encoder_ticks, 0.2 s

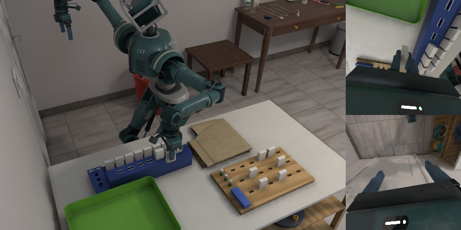R joints -15 135 41 95 -44 100 -148, 381 -293 417, 0 0 -100, 0 100 0, 110. L joints 68 99 -60 86 -87 98 -20, 312 617 198, 0 0 -100, -14 -99 0, 15. Torso joints 345. Base. Camera 842 1407 1141, -45 -65 -61, -83 56 0
1872,3588,2513,3129,1543,3190,368,110,2818,3174,1370,3031,1056,3169,1826,15,345,0,0,2048

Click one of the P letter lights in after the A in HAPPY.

1872,3588,2513,3129,1543,3190,368,110,2826,3141,1411,3104,1057,3212,1935,0,345,0,0,2048
